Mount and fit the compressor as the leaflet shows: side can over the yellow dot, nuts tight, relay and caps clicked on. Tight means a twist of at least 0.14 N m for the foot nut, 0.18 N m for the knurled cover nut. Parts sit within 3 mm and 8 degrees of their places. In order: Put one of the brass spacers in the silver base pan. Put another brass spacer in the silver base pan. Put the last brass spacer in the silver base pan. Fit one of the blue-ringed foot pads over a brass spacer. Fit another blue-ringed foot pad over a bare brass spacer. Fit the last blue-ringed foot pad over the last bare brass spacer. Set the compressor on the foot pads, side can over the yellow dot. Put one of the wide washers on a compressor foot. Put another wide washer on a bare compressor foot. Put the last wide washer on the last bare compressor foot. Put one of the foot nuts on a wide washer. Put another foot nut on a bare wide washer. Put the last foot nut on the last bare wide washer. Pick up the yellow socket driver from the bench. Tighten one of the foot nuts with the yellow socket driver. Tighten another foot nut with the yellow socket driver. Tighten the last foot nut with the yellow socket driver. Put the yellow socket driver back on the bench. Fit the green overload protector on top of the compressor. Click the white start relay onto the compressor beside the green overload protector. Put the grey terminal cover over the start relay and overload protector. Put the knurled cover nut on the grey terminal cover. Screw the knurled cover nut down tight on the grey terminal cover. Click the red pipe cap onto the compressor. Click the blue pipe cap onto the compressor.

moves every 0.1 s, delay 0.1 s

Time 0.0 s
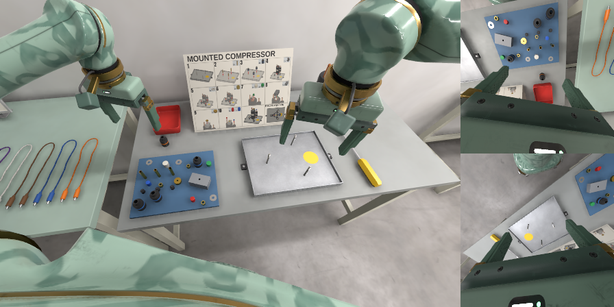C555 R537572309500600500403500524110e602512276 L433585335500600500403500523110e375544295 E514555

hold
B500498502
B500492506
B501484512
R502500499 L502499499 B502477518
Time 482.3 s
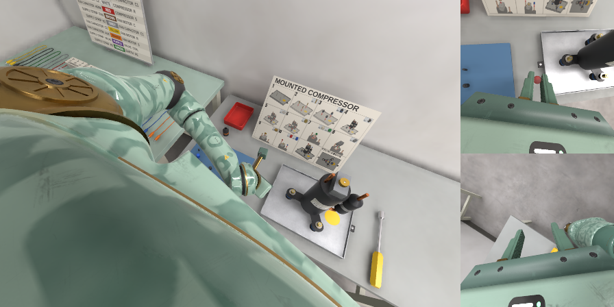C559 R640607200509594467404500473055e605545153 L524645314540585536567501425014e455575344 E544559

L543464490500517500500
L542461491500517500500
L540460490499516500500
L538459490499515500500
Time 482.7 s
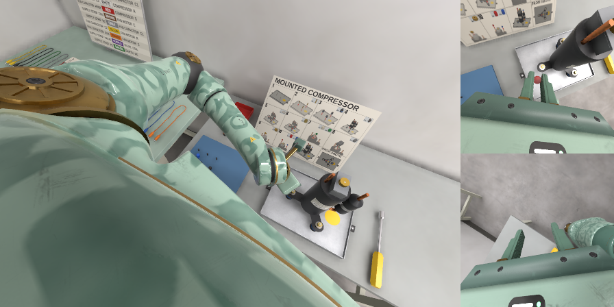C559 R640606200509594467404500473055e605545153 L543629310547585525546501411014e468565347 E544559

L537458491500515500500
L536461491500515500500
L532471492500513500500
L525483494500510500500
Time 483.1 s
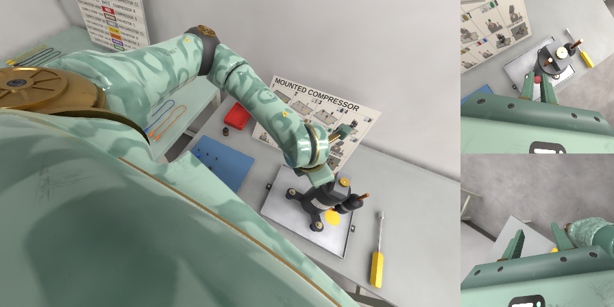C559 R640606200509594467404500473055e605545153 L558613306551585514526501403014e479553348 E544559

L514492497
L505497499499502499500
hold
L499500500500500500500
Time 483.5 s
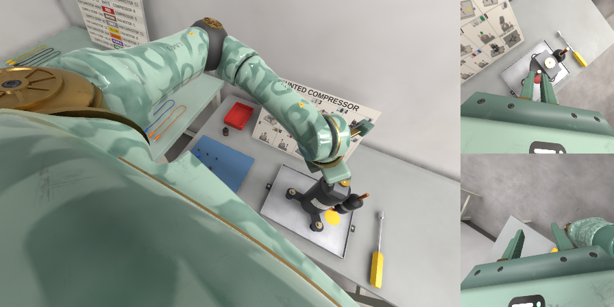C559 R640606200509594467404500473055e605545153 L564610305552585510519500402014e483549348 E544559

hold
hold
L505501499
L509502499
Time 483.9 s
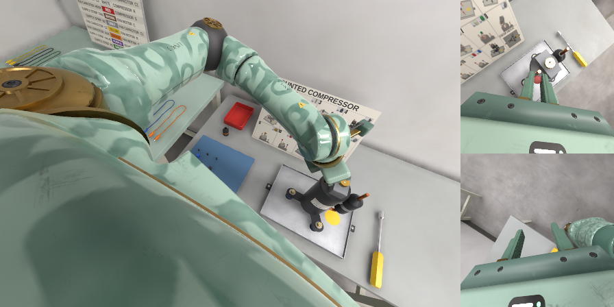C559 R640606200509594467404500473055e605545153 L564610305552585510519500402014e483550348 E544559

L512502500
L511502500
L507502500
L502502500
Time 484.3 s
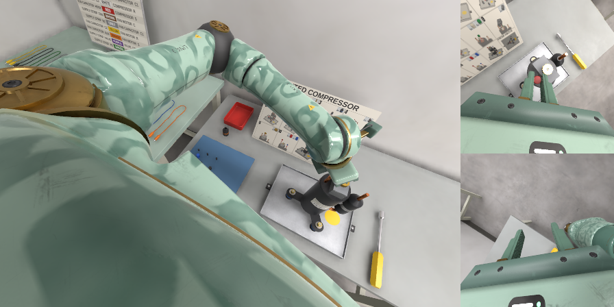C559 R640606200509594467404500473055e605545153 L569611305552585510519500402014e486550346 E544559

L500502500
L499503500
L500504500
L500504500
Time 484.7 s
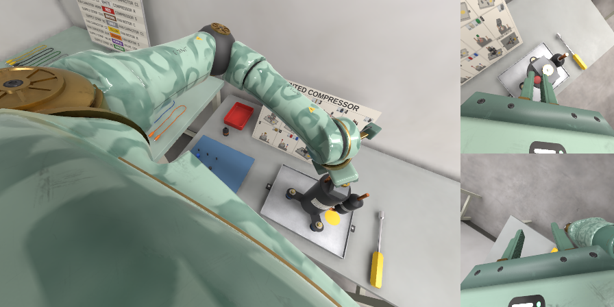C559 R640606200509594467404500473055e605545153 L569612305552585510519500402014e487551346 E544559

hold
L499501500
hold
hold
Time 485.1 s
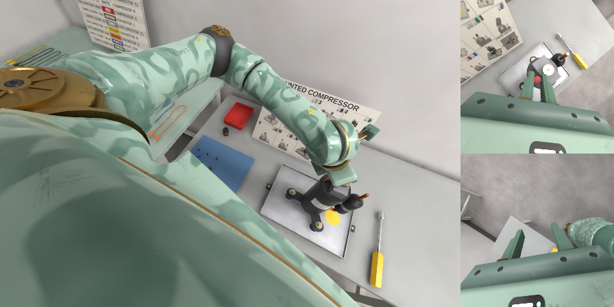C559 R640606200509594467404500473055e605545153 L569613305552585510519500402014e487552345 E544559

L500502500
L500504500
L500506499
L500506500
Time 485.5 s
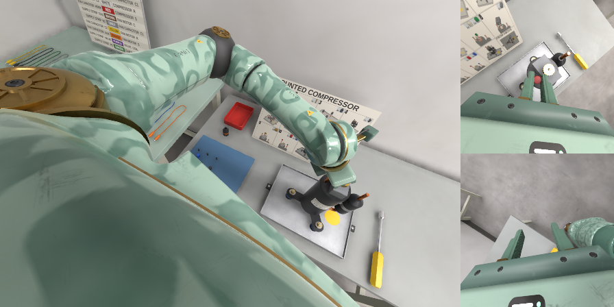C559 R640606200509594467404500473055e605545153 L569614305552585510519500402014e487552345 E544559

L500505500
L500507500
L500507500
hold
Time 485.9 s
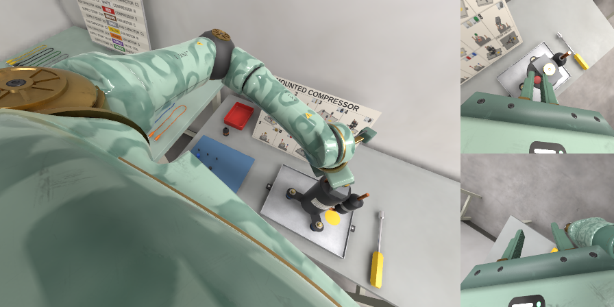C559 R640606200509594467404500473055e605545153 L569615305553584511519500402014e487553345 E544559

L500507500
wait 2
L500504500
L500502500
L500500500
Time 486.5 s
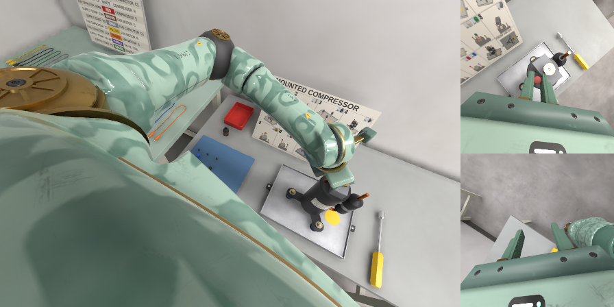C559 R640606200509594467404500473055e605545153 L569615305553584511519500402014e487553345 E544559

L500498500
hold
hold
hold
L500497500500500500511
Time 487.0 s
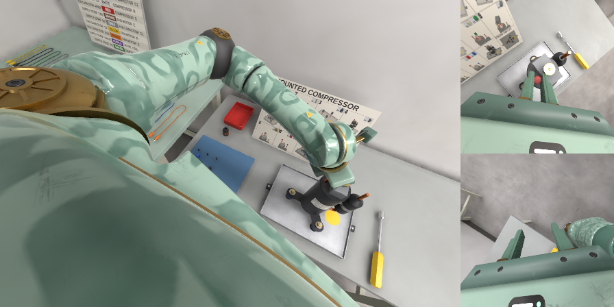C559 R640606200509594467404500473055e605545153 L569615305552585510519500402014e486553345 E544559

hold
hold
hold
L499494500
L498482501
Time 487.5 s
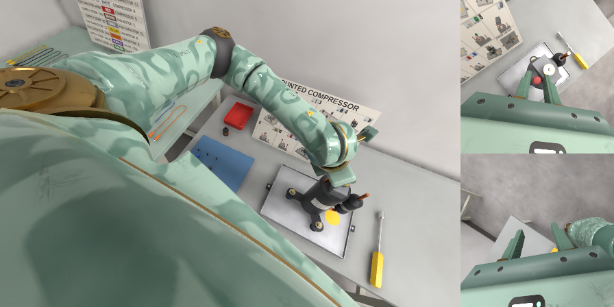C559 R640606200509594467404500473055e605545153 L569614305552585510519500402025e487552345 E544559

L489480507498499499500
L474491516494497498500
L462505524490496498504
L456515526488495498500
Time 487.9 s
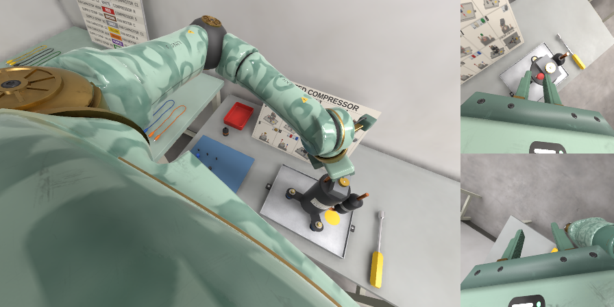C559 R640606200509594467404500473055e605545153 L566609307553585509520498402025e480549349 E544559

L454520525489494497500
L454522524490494497500
L455524524492493498500
L455525525494492498500
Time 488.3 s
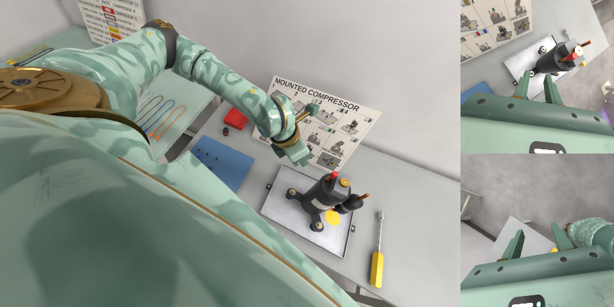C559 R640606200509594467404500473055e605545152 L548615317556583500527482406029e453553353 E544559

L455527524498491499500
L455528524501490501500
L456530523504489502500
L456531523507488504500
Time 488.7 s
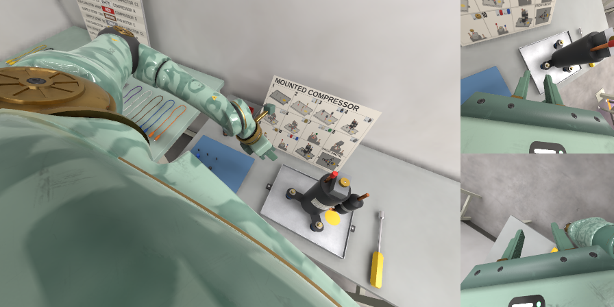C559 R640606200509594467404500473055e605545152 L526627329557582503540476411029e432554350 E544559

L454531523509486505500
L453530523510486506500
L452529523509486506500
L451526523507487505500
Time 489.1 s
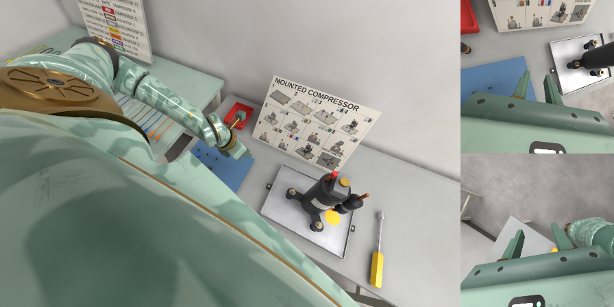C559 R640606200509594467404500473055e605545153 L509639337550584520555487417029e421557345 E544559

L450524522505488504500
L448521521503488503500
L448519521502489502500
L448518521501490501500
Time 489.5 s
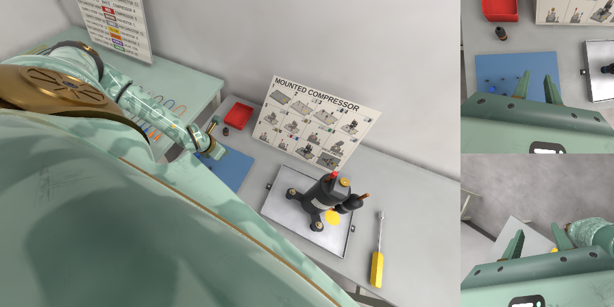C559 R640606200509594467404500473055e605545153 L486651348538585537571499430029e412556341 E544559

L450520520500490501500
L452524519500490501500
L461528516500492500500
L475530511
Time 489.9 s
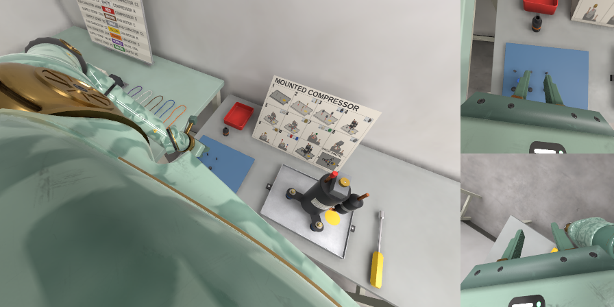C559 R640606200509594467404500473055e605545153 L465659356531585543580500441029e407553338 E544559

L488523505500498500500
L495511501
L498502500
hold
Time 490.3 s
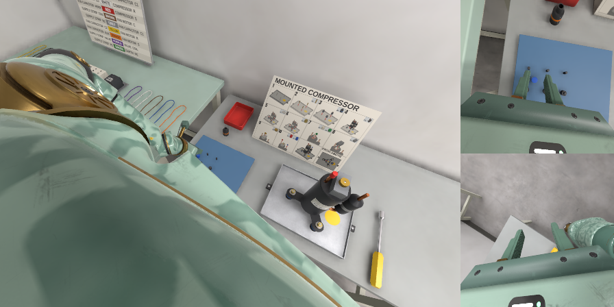C559 R640606200509594467404500473055e605545152 L457669359530585544583500444029e408558337 E544559

hold
hold
L502492497
L503487494
L500496497
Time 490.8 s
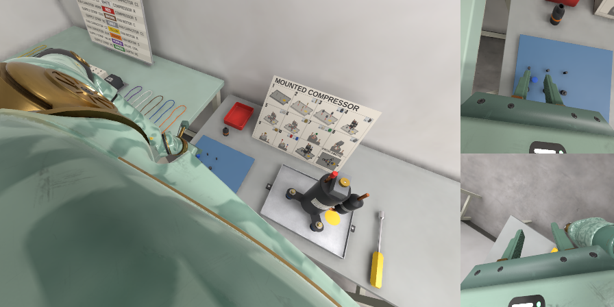C559 R640606200509594467404500473055e605545153 L458668359530585544583500444029e407557337 E544559

L497509502
L497510503
hold
hold
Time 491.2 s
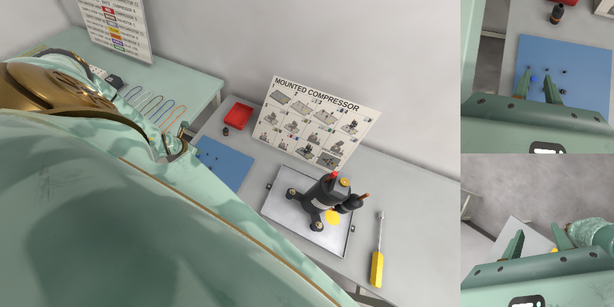C559 R640606200509594467404500473055e605545153 L457669359530585544583500444029e408558337 E544559

hold
L500500500
L500499500
L501493501
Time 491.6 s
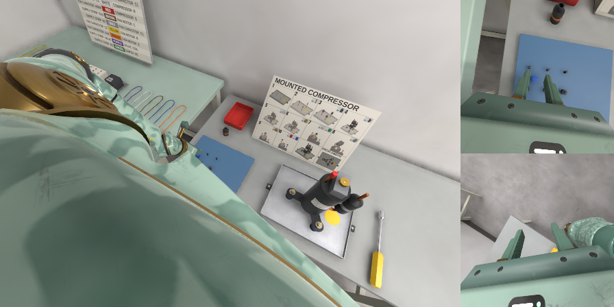C559 R640606200509594467404500473055e605545153 L457669359530585544583500444029e408558337 E544559

L501488502499500501500
L501497502
L501509500500500500500e507507502
L500509500
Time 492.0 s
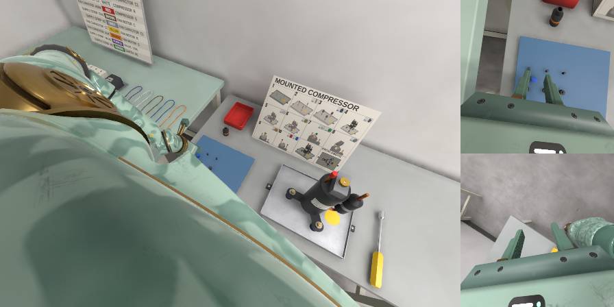C559 R640606200509594467404500473055e605545153 L458667360529585543583500444029e407556337 E544559

L500503501
hold
hold
L498492496
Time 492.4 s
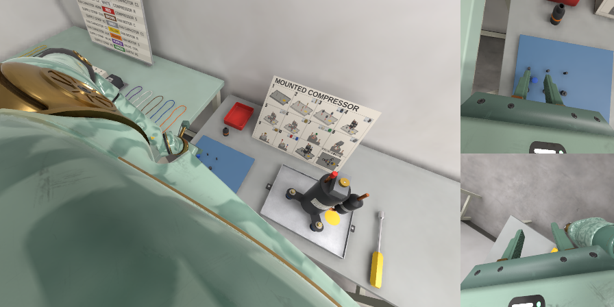C559 R640607200509594467404500473055e605545153 L458669360529585544583500444029e409558337 E544559

L496487494
L498496497
L501509501
L502510502
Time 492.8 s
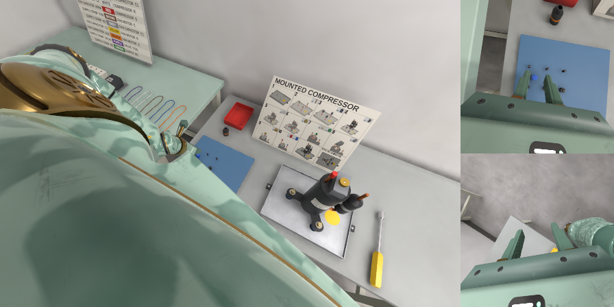C559 R640606200509594467404500473055e605545153 L457667358529585544583500444029e407556337 E544559

hold
hold
hold
hold
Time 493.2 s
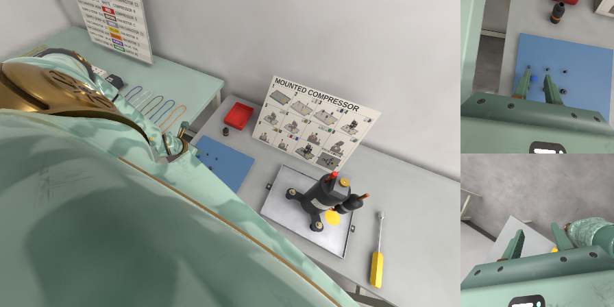C559 R640606200509594467404500473055e605545153 L457669359529585544583500444029e408558337 E544559

L501492497500497500500
L501487494500495499500
L500496500500494499500
L500509507500495500500
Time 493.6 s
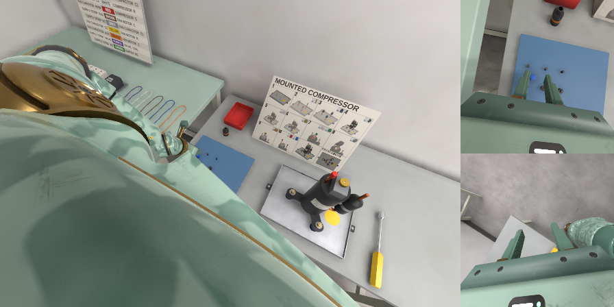C559 R640607200509594467404500473055e605545153 L458666357528585545585500448029e407556337 E544559

L500510508
L499504504500499500500
hold
L500499499
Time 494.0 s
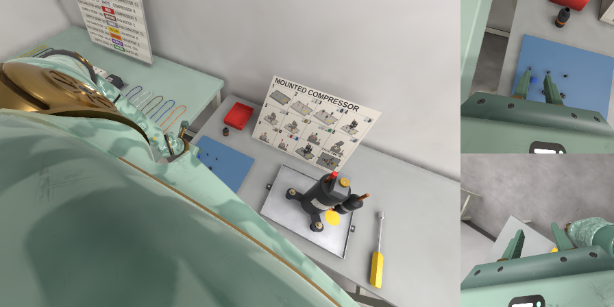C559 R640606200509594467404500473055e605545152 L457669360526585546587500451029e409558337 E544559

L500498500
L498493504
L496489506
L499497501
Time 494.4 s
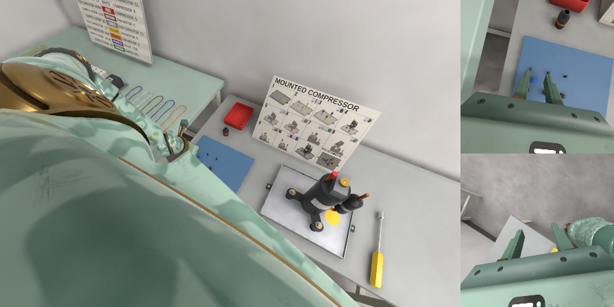C559 R640607200509594467404500473055e605545153 L457667361526585546587500451029e408557337 E544559

L503508494
L503509494
L501503498
hold
